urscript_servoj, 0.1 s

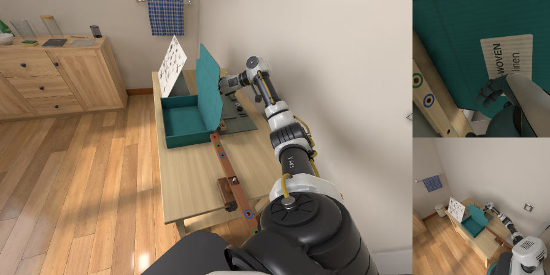R joints 43 60 71 86 -77 -97, 569 -578 145, 60 -23 -77, 36 93 0, 46, tips 15 16 124, 24 77 125, 6 77 125, -10 40 66, -22 39 59. Torso joints 259. Base. Head -40 42. Camera 111 -60 556, 49 -47 -73, -64 -77 7
servoj([0.7487, 1.0401, 1.2380, 1.5010, -1.3426, -1.6913])
rq_move(134)
set_thumb([0.015, 0.016, 0.124])
set_index([0.024, 0.077, 0.125])
set_middle([0.006, 0.077, 0.125])
set_ring([-0.010, 0.040, 0.066])
set_little([-0.022, 0.039, 0.059])
set_torso([0.259])
set_base([0.000, 0.000, 0.0000])
set_head([-0.6964, 0.7338])

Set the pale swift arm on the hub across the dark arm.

servoj([0.7473, 1.0411, 1.2400, 1.5020, -1.3414, -1.6902])
set_thumb([0.016, 0.017, 0.124])
set_index([0.024, 0.076, 0.125])
set_middle([0.006, 0.077, 0.126])
set_little([-0.021, 0.039, 0.059])
set_base([0.014, -0.003, -0.0012])
